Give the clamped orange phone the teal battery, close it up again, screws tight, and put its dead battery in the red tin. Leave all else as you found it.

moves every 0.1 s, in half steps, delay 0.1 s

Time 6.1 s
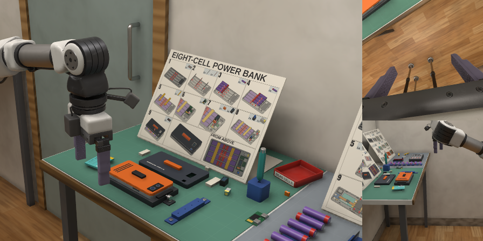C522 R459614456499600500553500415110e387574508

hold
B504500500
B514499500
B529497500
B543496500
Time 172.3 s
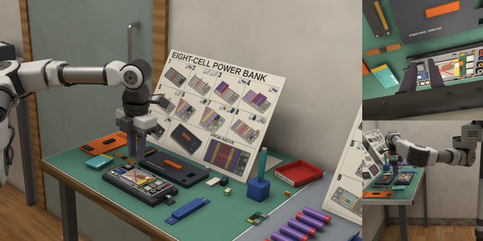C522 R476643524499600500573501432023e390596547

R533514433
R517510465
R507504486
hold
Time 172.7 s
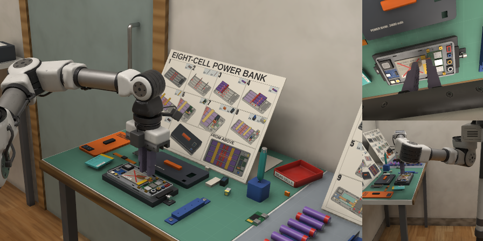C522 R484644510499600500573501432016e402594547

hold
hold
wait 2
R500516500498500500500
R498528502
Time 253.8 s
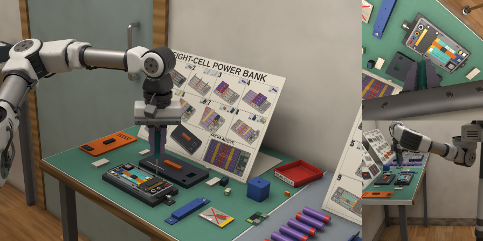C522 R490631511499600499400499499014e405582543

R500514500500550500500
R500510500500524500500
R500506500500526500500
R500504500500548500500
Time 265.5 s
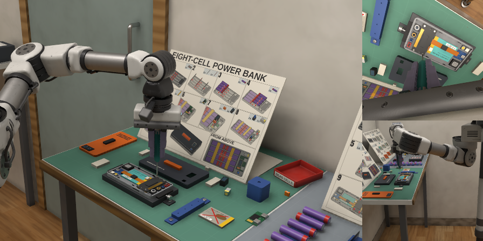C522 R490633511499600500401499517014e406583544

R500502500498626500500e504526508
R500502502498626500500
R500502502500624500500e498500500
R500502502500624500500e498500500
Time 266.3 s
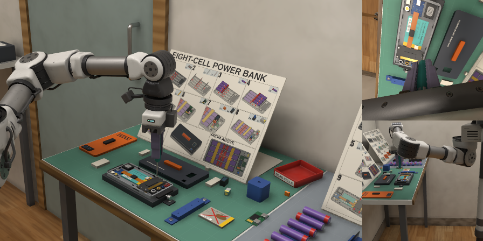C522 R490633511499600499534501594014e407590546

R502502502500626500500e500498500
R502502502500626500500e498490498
R502502500500624500500e502502500
R502502500500624500500e504502500
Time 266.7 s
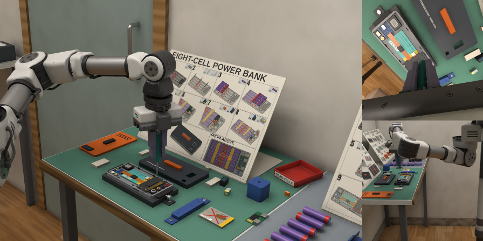C522 R490633512499600499594501534014e407590546

R502502500502626500500e500498500
R502502500500626498500e500500500
R502502500500624498500e496498500
R502502500500624500500e502506502
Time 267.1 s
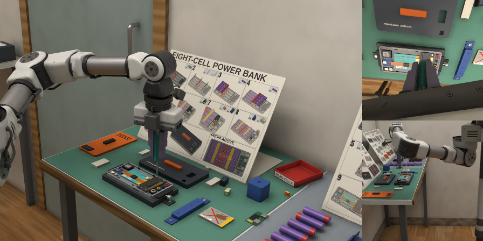C522 R490633512499600499587500450014e408590546

R502500500500594500500e500486496
R500496500500538500500e492470492
R500492500500472498500
R500490500502420498500e492474492
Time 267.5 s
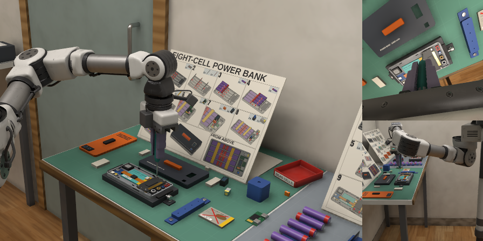C522 R490632512499600499554500416014e407587545

R500492500500388500500e494472492
R500496500500378500500
R498498500500376500500e494480494
R498500500500376500500e498488494
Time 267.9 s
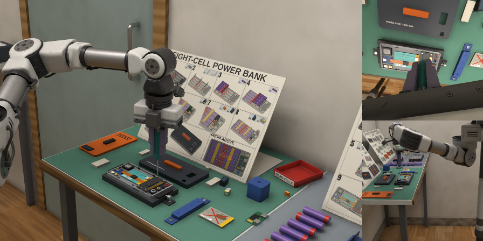C522 R490631512499600500597500476014e405581543

R500500500500376500500e500502500
R498498500500376500500e498496498
R498498500500376500500e500508504
R498500500500374500500e498496498
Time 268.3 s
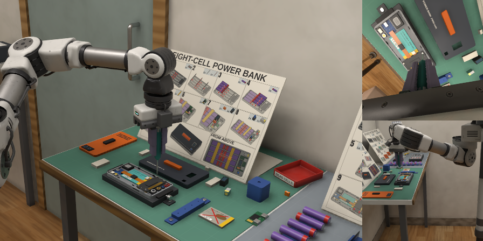C522 R490631512499600499581501559014e405579543

R500500500500374500500e500502500
R500500500500374500500e500502500
R500498498500376500500e502504502
R500500498500376500500e500494498
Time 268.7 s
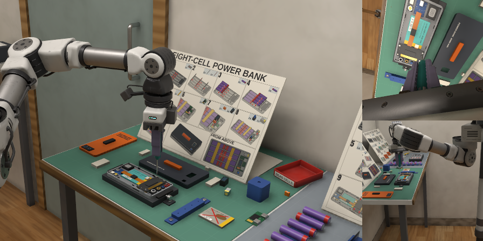C522 R490631512499600499507501600014e405580543

R500500498500376500500e500498500
R500500500500376500500e502506502
R500498500500376500500e502498498
R502500500500374500500e500492496
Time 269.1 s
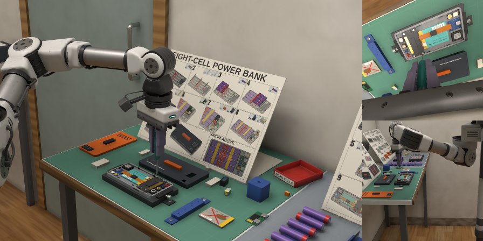C522 R490631511499600499428500570014e405580543

R502498498502374500500e504502500
R500498498500376500500e502500500
R500500500500376500500e502504502
R500500502500374500500e500492496
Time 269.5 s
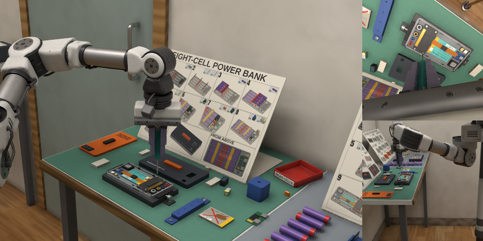C522 R490630511500600499401500490014e405580543

R502500500500400500500
R502498500500448500500
R500498500
R500500500500498500500
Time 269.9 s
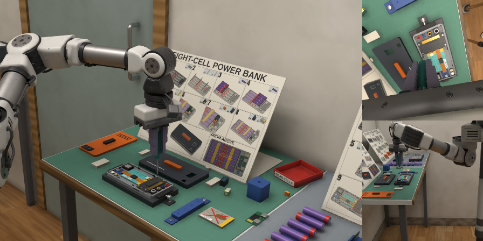C522 R490630511500600499421499438014e405577542

hold
R500500500
hold
R500506500500504500500
R500510500500506500500
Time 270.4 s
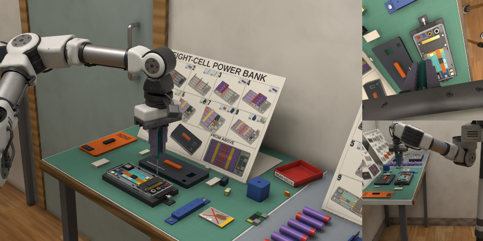C522 R490630511500600499421499438014e405577542

R500512500500506500500
R500510500500506500500
R498506500500524500500
R500504500500548500500
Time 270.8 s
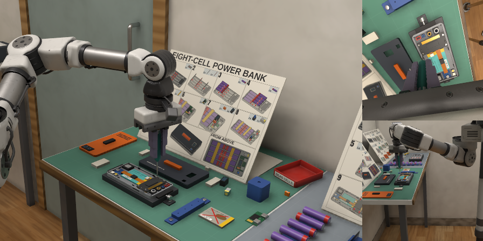C522 R490632511500600500419499441014e405578542

R500502500500582500500
R500502500500608500500e511548516
R500502500500622500500
R500502500500626500500
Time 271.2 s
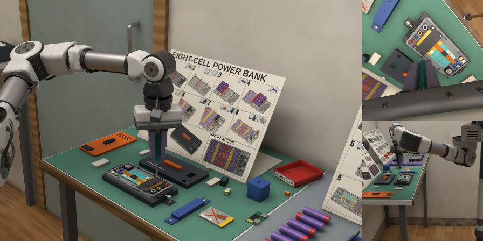C522 R490633511499600500401499489014e406584544

R500502502498626500500e504522506
R500502502498626500500e498512504
R498502502500624500500e494496500
R500502500500624500500e498500500
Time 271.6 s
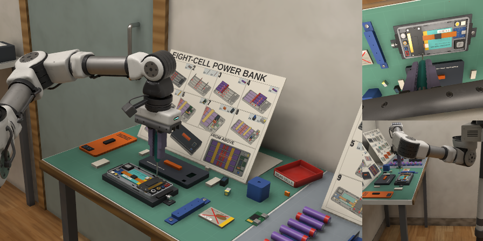C522 R490633511499600499428500570014e407590546

R500502502500624500500e498500500
R500502502500626500500e500500500
R500502502500626500500
R500502502500626500500e500500500
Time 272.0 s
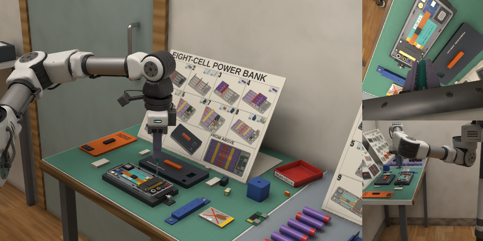C522 R489633511499600499507501600014e407589546

R500502502500626500500
R500502500500626500500e496490498
R502502500502624500500
R502502500500624500500e500492498
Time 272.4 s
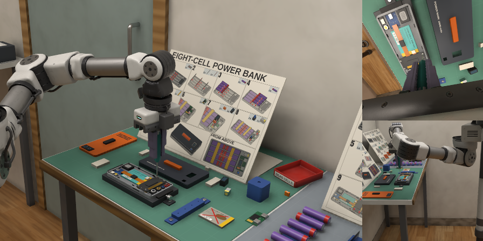C522 R490633512500600499581501558014e407591546

R502502502500626500500e500500500
R502502500500626500500e498490498
R502502500502626500500e500498500
R502502500502626500500e502500500
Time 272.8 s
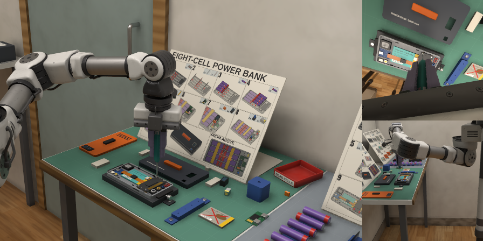C522 R490633512499600499597500475014e407590546

R500502500500626500500e500500500
R500502500500624500500
R500500500500624500500
R500500500500616500500
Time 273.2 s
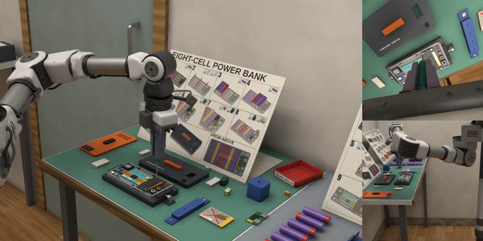C522 R490633511499600499543500410014e408590546

R500496500500568500500
R500492500500508500500e500492498
R500490500502442500500e492468494
R500492500502400500500e488458492
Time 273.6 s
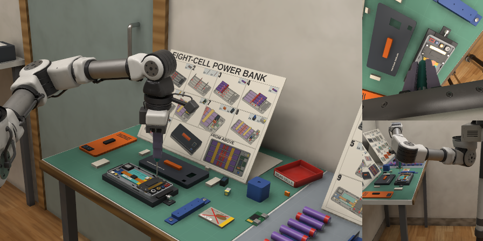C522 R490632511499600499495499400014e409594547

R500496500500380500500e486456489
R500498500498376500500
R500500502500376500500e488470492
R500498500500376500500
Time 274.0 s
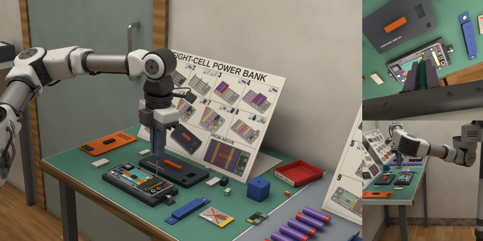C522 R490631512499600499566500425014e407586545

R500500500500376500500
R498498500500376500500e492476492
R498500500500376500500e494490498
R498500500500376498500e498508504
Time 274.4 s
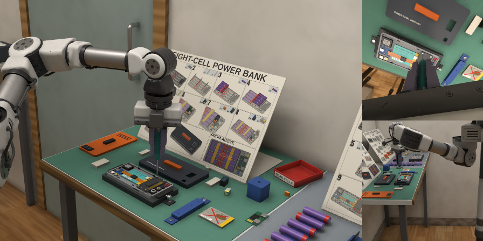C522 R490631512499600499600501502014e405579543

R500500500500374500500e498496498
R500498500500374500500e500502500
R500498500500376500500e500498498
R500498498500376500500e502508504
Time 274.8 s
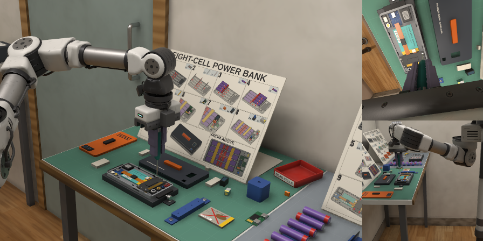C522 R490631512499600499563501578014e405579543

R498500498500376500500e500496498
R500500498500376500500e500500500
R500500500500374500500e500502500
R500498500500374500500e502504502
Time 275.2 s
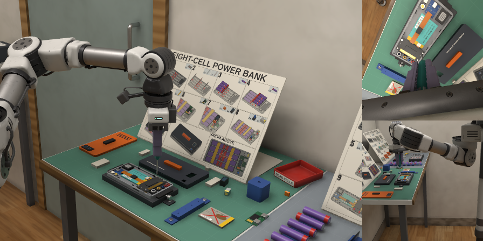C522 R489631511499600499482501598014e405579543

R500500500500376500500e502496498
R500500498500376500500e502496498
R500500500500376500500e500492496
R502498500500382500500e502496498
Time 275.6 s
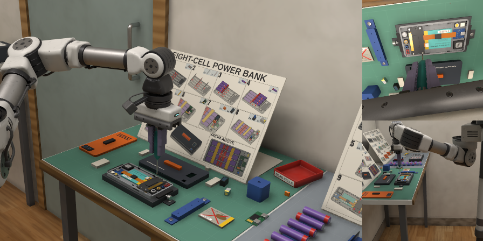C522 R490631511500600499413500549014e405579543

R500498500500422502500
Re504504502
R500500500
hold
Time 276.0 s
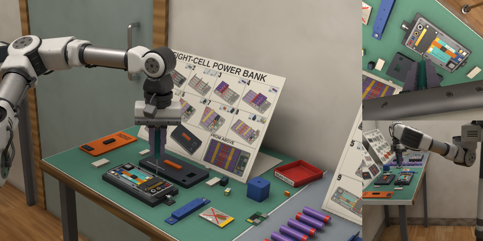C522 R490630511499600499400499495014e405579543

R500500500500500500500
R500504500
R500510500500504500500
R500512500
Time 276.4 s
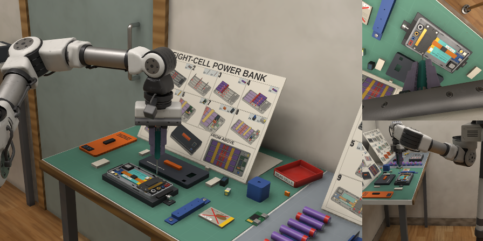C522 R490631511499600499400499495014e405579543

R500512500
R500508500500514498500
R500504500500536498500
R500502500500566500500
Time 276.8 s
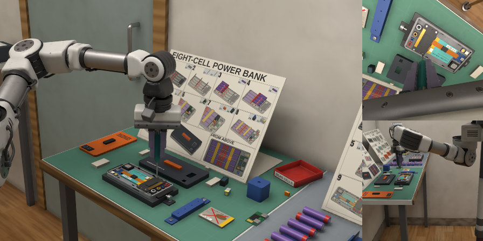C522 R490633511500600499400500503014e405581543

R500502500500596500500
R500502500500616500500
R500502500500624500500
R500502500500626500500e504518504
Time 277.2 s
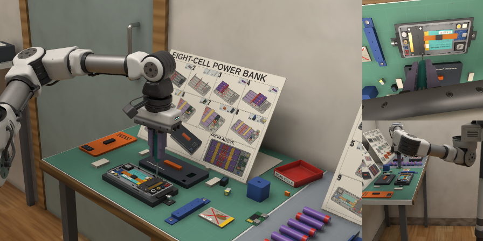C522 R490633511499600500424500565014e407587545

R500502502498626500500
R500502502498626500500e496500500
R500502502500626500500e500502500
R500502502500626500500e498498500
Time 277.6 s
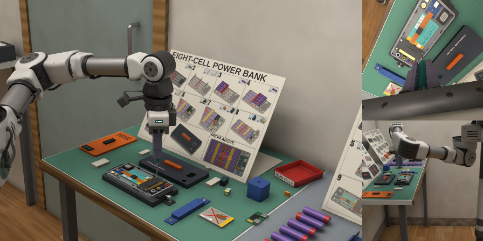C522 R490633511499600499501501600014e407590546

R500502502500624500500e500500500
R500502502500624500500e500506502
R500502500500624500500e498498500
R502502500500624500500
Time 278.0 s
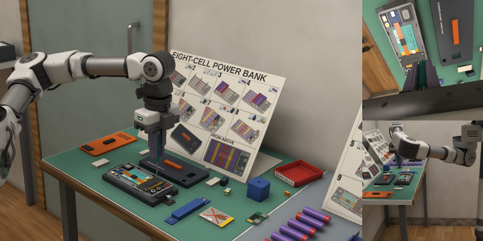C522 R490633512500600499577501563014e407590546

R502502500500624500500e500494498
R502502500500626500500
R502502500500626500500e500492498
R502502500500626500500e502500500
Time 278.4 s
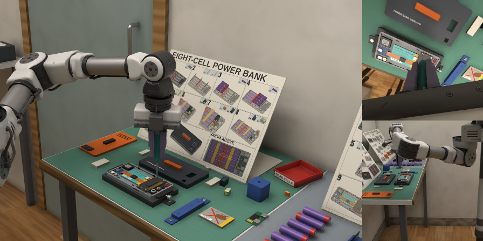C522 R490633512499600499598500481014e407590546

R502502500500624500500e500498500
R502502500500624498500e500500500
R500502500500624498500
R500500500500594498500
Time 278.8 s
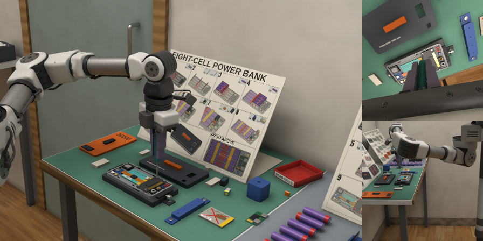C522 R490633512499600499549499413014e408590546

R502496500502538500500
R502492500502474500500
R500490500502420500500
R498492500500388500500e484456489
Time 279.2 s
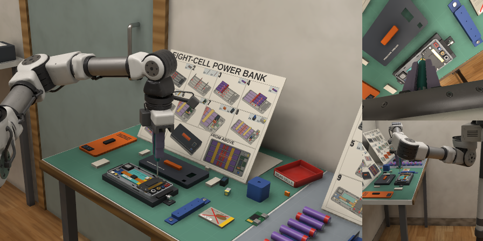C522 R490632512499600500536500407014e408591546

R498496500498376500500e486462489
R500498502500376500500
R500500500500376500500
R500500500500376500500e492480494
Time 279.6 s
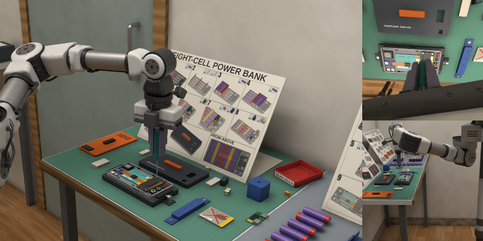C522 R490631512499600500594501466014e406583544

R498500500500376498500e494494498
R498500500500376500500e496500500
R498498500500374500500e498494498
R500498498500374500500e500498500
